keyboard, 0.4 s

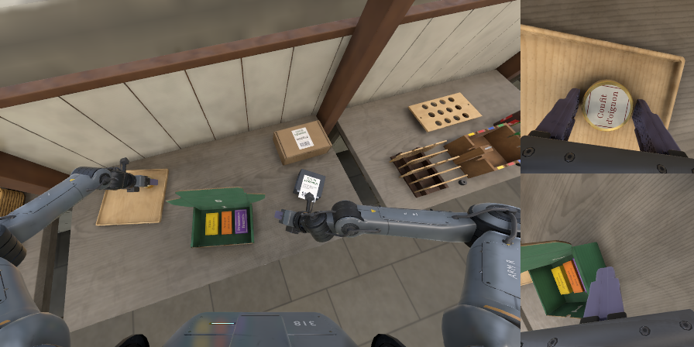R 72 702 97, -49 83 27, 84 54 -11, 0. L -558 816 268, -1 97 26, 100 0 5, 69. Base. Head 0 69. Camera 842, 0 93 36, 100 0 0

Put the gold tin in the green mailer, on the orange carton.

L> x8
